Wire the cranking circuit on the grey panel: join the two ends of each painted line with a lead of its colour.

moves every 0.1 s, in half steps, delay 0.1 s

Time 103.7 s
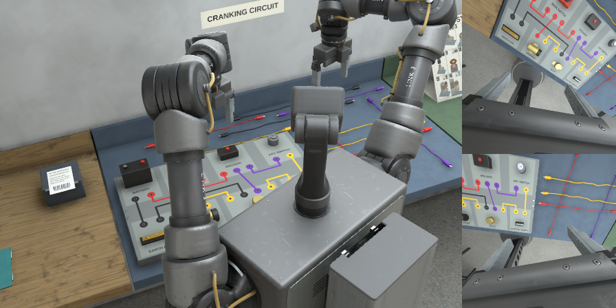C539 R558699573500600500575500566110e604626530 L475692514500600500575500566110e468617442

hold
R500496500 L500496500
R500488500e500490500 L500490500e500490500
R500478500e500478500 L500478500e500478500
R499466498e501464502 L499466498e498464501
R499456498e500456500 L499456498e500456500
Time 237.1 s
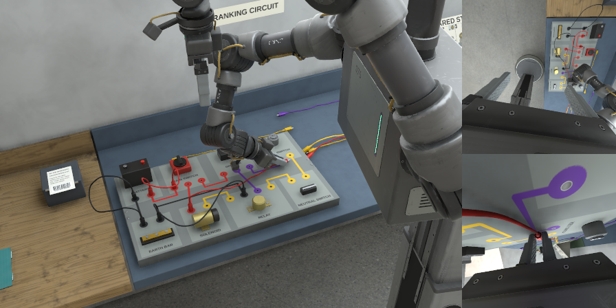C539 R525773577570564530460500592013e490674580 L475638477500600500488500599110e531563430

hold
R496478498
R489452495499500503500
R468420493495502518500
R449402489490504534500
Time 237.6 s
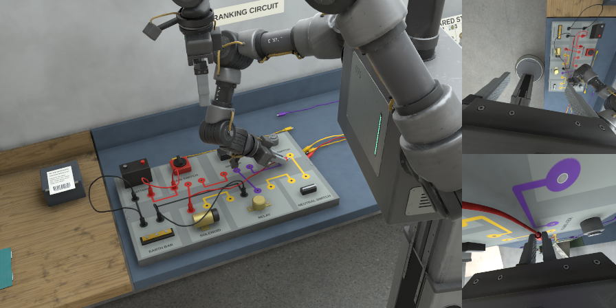C539 R524767577569566530460499592013e490667585 L475638477500600500488500599110e531563430

R428402487484504550500e541382591
R418418484481504560500e555392586
R408434483480506565500e570416583
R405446483478508566500e583440581
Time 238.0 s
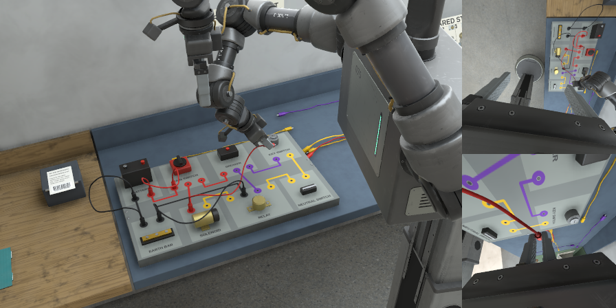C539 R512752575548585522463497593013e496650598 L475638477500600500488500599110e531563430

R401456483476510568500
R400462482476510568500
R394468481478510566500
R386474479478510566500
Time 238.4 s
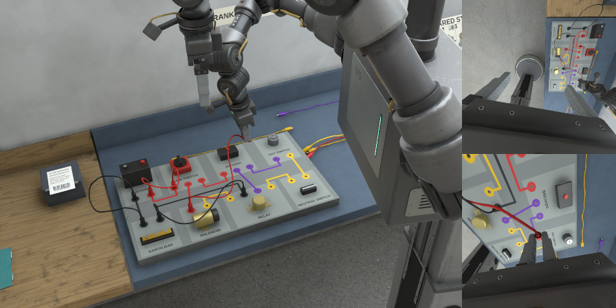C539 R494742571508599507470496595013e512642612 L475638477500600500488500599110e532564430

R376482476480510562500
R369490472482510559500e522514511
R365506467486508551500e485518489
R366526464490506546500e461530476
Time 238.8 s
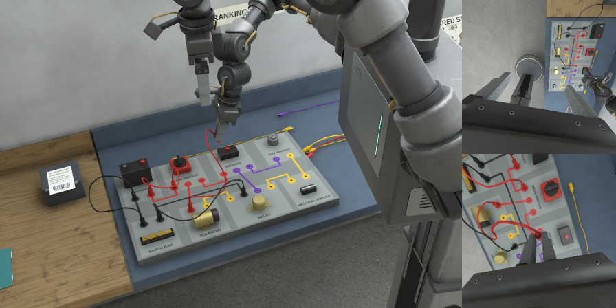C539 R471738567468595495478498598013e522644617 L476638477500600500488500599110e531564430

R392558460492504537500e454552469
R424586460491502533500e456568465
R464600469491500526500e472576471
R491600480493500522500
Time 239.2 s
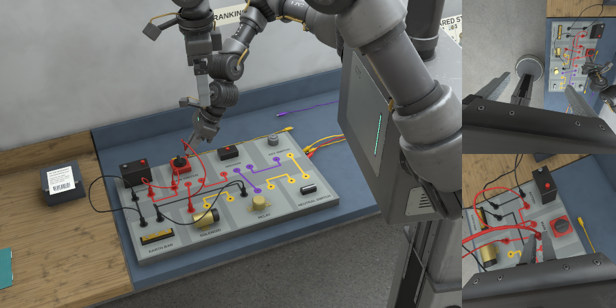C539 R450747560445583491482499598013e514651612 L475638477500600500488500599110e531563430

R505584489
R505568494
R502546496
R502528496
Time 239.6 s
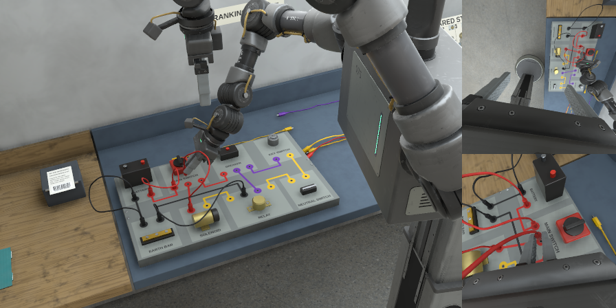C539 R448763558437577489483500599013e512663608 L476638477500600500488500599110e531563430

hold
hold
hold
hold
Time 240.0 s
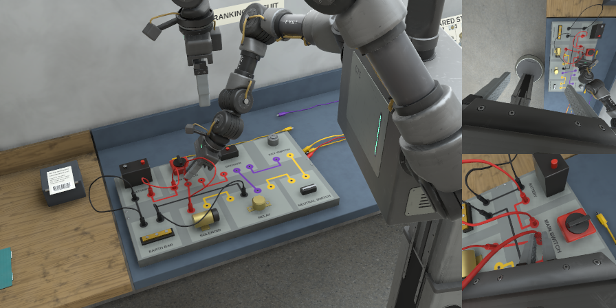C539 R448766557437577489483500598013e511666607 L475638477500600500488500599110e531563430

hold
R501506497
R499512496
R501516497
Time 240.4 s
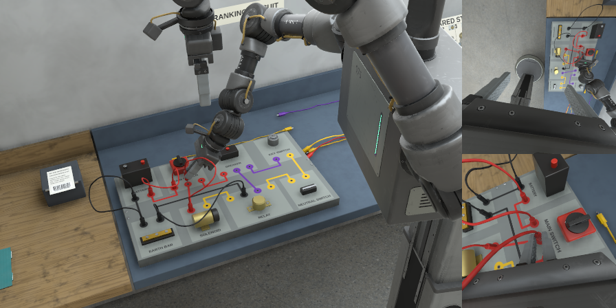C539 R448766557437577489482500598013e511666607 L475638477500600500488500599110e531563430

R502516499
R503514501
R500514500
hold
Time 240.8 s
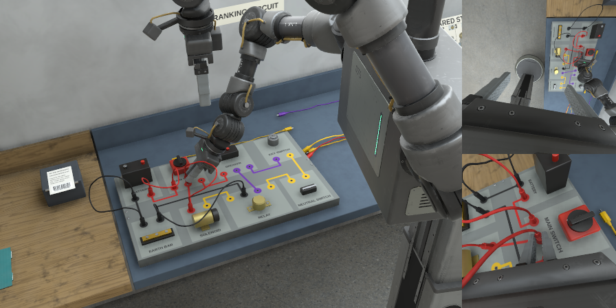C539 R448769557437577489483500598013e510668605 L476638477500600500488500599110e531563430

hold
hold
hold
R502514499
R502520499
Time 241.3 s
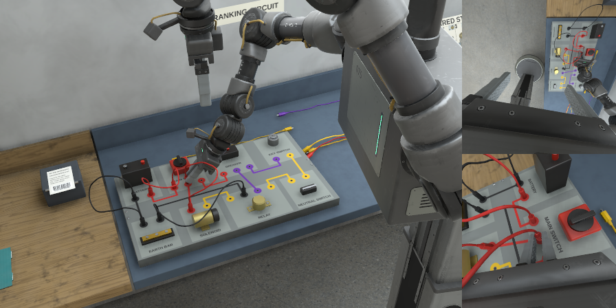C539 R448770557436576489483500598013e510668605 L476638477500600500488500599110e531563430

R502524499e489510488
R502526499
R500522500
hold
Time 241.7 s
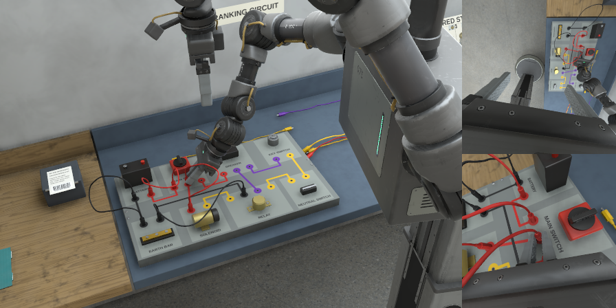C539 R449771557435575489483500599013e510669604 L476638477500600500488500599110e531563430

hold
hold
R500514500
R500506500
R500502500
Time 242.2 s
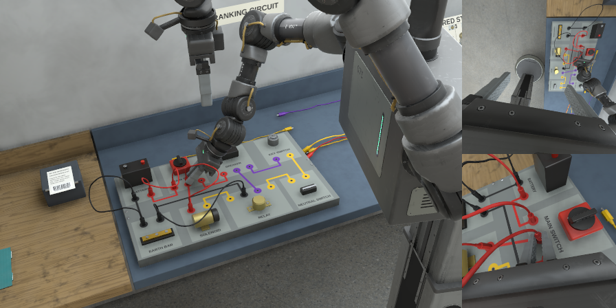C539 R449771557436576489483500598013e510669604 L476638477500600500488500599110e531563430

R500498500
hold
R499498498500500500500
hold
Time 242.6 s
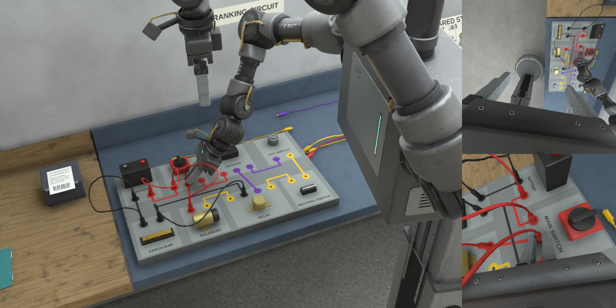C539 R449771557437577489482500598013e510669605 L475638477500600500488500599110e531563430

hold
hold
R502498499500500500515
hold
hold
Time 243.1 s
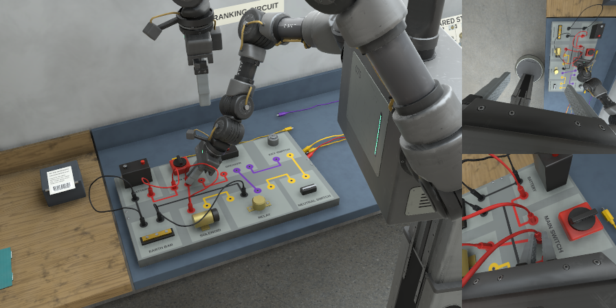C539 R448771557437577489482500598021e510669605 L475638477500600500488500599110e531563430

hold
R500500500
hold
R505492504
R520476511
